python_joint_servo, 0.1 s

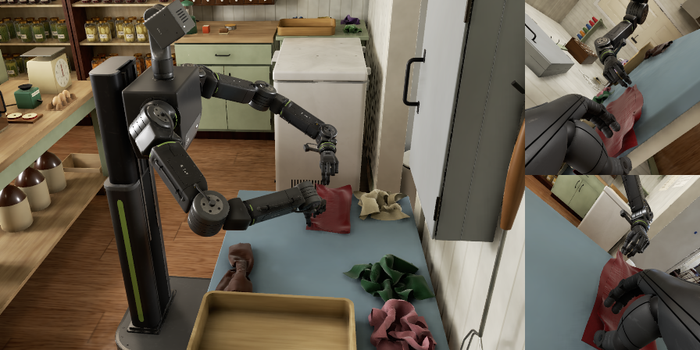R joints 47 42 -61 88 96 -53 -54, 515 -106 788, 4 17 -98, 18 97 18, 29, tips 12 19 104, 20 60 105, 5 61 105, -8 34 55, -18 33 50. L joints 63 40 -91 58 -21 58 73, 556 152 782, 4 -49 -87, -8 87 -49, 32, tips 12 -17 104, 20 -62 105, 6 -62 105, -8 -34 55, -18 -33 50. Torso joints 676. Base. Camera 561 -1469 1675, -13 87 -47, 99 13 -3
right.servo_j([0.826, 0.731, -1.073, 1.536, 1.674, -0.921, -0.943])
right.gripper.move(0.029)
right.move_thumb(0.012, 0.019, 0.104)
right.move_index(0.020, 0.060, 0.105)
right.move_middle(0.005, 0.061, 0.105)
right.move_ring(-0.008, 0.034, 0.055)
right.move_little(-0.018, 0.033, 0.050)
left.servo_j([1.107, 0.698, -1.593, 1.012, -0.363, 1.013, 1.268])
left.gripper.move(0.032)
left.move_thumb(0.012, -0.017, 0.104)
left.move_index(0.020, -0.062, 0.105)
left.move_middle(0.006, -0.062, 0.105)
left.move_ring(-0.008, -0.034, 0.055)
left.move_little(-0.018, -0.033, 0.050)
torso.move(0.676)
base.move(0.000, 0.000, 0.000)

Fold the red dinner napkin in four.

right.servo_j([0.855, 0.760, -1.065, 1.597, 1.646, -0.923, -0.840])
right.gripper.move(0.030)
right.move_thumb(0.013, 0.019, 0.104)
right.move_middle(0.005, 0.060, 0.105)
left.servo_j([1.074, 0.657, -1.551, 0.870, -0.319, 1.171, 1.185])
left.gripper.move(0.037)
left.move_thumb(0.012, -0.015, 0.104)
left.move_index(0.020, -0.064, 0.105)
left.move_middle(0.006, -0.063, 0.105)
left.move_little(-0.017, -0.033, 0.049)
